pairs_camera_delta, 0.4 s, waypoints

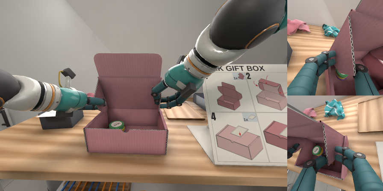R 56 21 324, -34 52 78, 94 26 24, 0, tips 0 -9 145, 12 6 146, -12 5 145. L -155 31 358, 31 17 93, 95 -10 -30, 0, tips 0 9 145, 12 -6 146, -12 -5 145. Base. Head 0 15. Camera 250, 0 -97 -26

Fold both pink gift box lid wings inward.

R: position x=+4 y=+16 z=-2 rotation rx=+7.0 ry=-4.9 rz=-3.5 thumb thumb_x=+0 thumb_y=+26 thumb_z=-16 index index_x=+0 index_y=-20 index_z=-9 middle middle_x=+0 middle_y=-14 middle_z=-6 | L: position x=+0 y=+11 z=-1 rotation rx=+7.2 ry=+4.4 rz=+3.6 thumb thumb_x=+0 thumb_y=-25 thumb_z=-15 index index_x=+0 index_y=+19 index_z=-10 middle middle_x=+0 middle_y=+17 middle_z=-8 | base forward=+0 left=+0 turn_left=+0.0 | head pan=-0.6 tilt=-0.1
